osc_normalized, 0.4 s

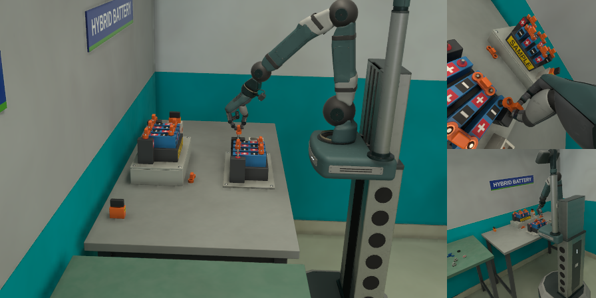R 419 -110 157, -17 -17 -97, 99 0 -17, 2, tips 15 35 123, 16 58 125, 7 45 63. Base. Camera 431 1874 798, 2 -94 -35, -100 -3 3

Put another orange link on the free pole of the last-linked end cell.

[-0.002, -0.010, -0.015, -0.025, -0.115, -0.028, 1.00, 0.000, 0.000, 0.000, 0.000, 0.000, 0.000, 0.000, 0.000, 0.000, 0.000, 0.000, 0.000]
